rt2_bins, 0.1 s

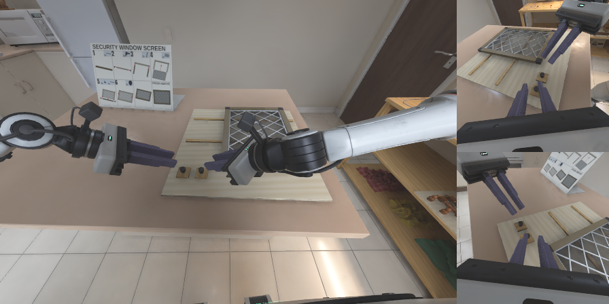R 449 11 979, 50 60 -62, 77 -64 0, 27. L 468 138 983, 27 -72 -64, -93 -36 0, 27. Base. Head -5 45. Camera 151 -7 1316, 70 -6 -71, -9 -100 0

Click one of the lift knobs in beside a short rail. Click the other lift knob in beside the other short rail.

0 127 130 128 128 128 128 201 127 129 128 128 127 126 201 128 128 128 128 128
